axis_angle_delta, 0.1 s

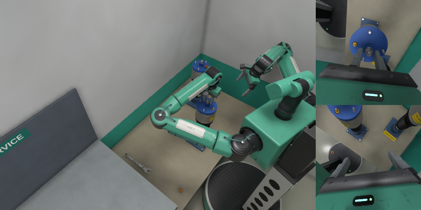R 362 -92 1099, 26 23 -94, 87 -48 12, 110. L 424 113 1053, 0 1 -100, 95 32 0, 34. Base. Camera -193 844 2091, 56 -34 -76, -55 -83 -4

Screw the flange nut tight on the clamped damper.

right position: 0.0 0.0 0.0
left position: 0.1 0.0 -0.1; rotation: 0.00 0.01 1.00 6.7
base: 0.0 0.0 0.0
